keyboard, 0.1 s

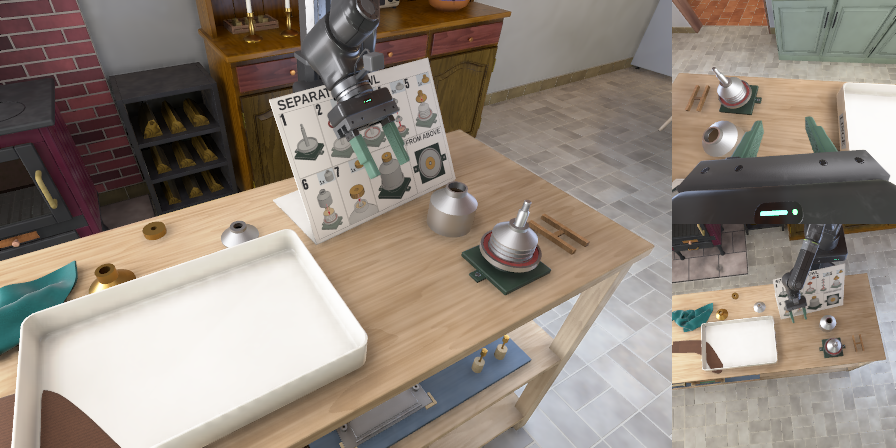R 88 364 595, 44 71 -55, -78 0 -62, 60. Base. Camera 574, 0 64 77, 100 0 0

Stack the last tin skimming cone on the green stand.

> a23 r6 w1 e2
